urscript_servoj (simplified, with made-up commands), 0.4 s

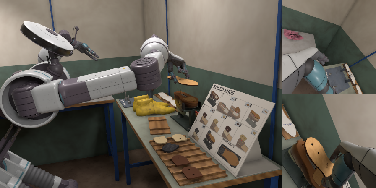R joints 134 9 -79 85 50 -102 40, 836 98 268, 13 -49 -86, 96 27 -1, 38, tips 23 18 153, 22 98 154, 9 55 79. L joints -30 56 119 127 86 -93 106, 359 663 395, 77 -28 -58, -11 -94 31, 119, tips 21 14 152, 30 -130 154, 6 -130 154. Torso joints 291. Base. Camera 383 -1265 531, 15 96 -23, 98 -17 -6
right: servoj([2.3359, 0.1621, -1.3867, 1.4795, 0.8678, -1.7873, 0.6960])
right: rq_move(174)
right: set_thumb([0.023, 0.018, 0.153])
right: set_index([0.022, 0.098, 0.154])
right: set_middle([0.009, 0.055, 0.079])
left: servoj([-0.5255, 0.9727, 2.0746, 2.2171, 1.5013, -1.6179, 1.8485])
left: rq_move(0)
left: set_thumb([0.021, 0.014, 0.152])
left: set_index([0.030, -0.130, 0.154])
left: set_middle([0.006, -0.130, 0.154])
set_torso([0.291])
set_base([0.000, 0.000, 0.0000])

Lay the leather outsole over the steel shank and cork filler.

right: servoj([2.2911, 0.0922, -1.4419, 1.3464, 0.8160, -1.8328, 0.8192])
right: rq_move(206)
right: set_thumb([0.024, 0.043, 0.149])
right: set_index([0.025, 0.073, 0.150])
left: servoj([-0.5239, 0.9662, 2.0659, 2.2229, 1.4995, -1.6121, 1.8478])
set_torso([0.295])
set_base([0.000, 0.000, 0.0001])
